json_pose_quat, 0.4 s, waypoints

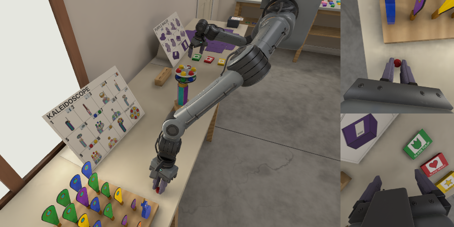R 479 -204 93, 16 -10 -98, -56 -83 -1, 94. L 307 802 23, 9 33 -94, 96 -26 0, 20. Base. Camera 106 1159 778, 29 -68 -67, -92 -38 -1
{"right": {"position": [0.479, -0.204, 0.093], "rotation": [0.023, 0.952, -0.293, 0.090], "gripper": 0.094}, "left": {"position": [0.307, 0.802, 0.023], "rotation": [0.105, -0.782, -0.598, -0.139], "gripper": 0.020}, "base": [0.000, 0.000, 0.000]}

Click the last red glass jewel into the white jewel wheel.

{"left": {"position": [0.367, 0.701, 0.094], "rotation": [0.126, -0.676, -0.716, -0.122], "gripper": 0.000}}
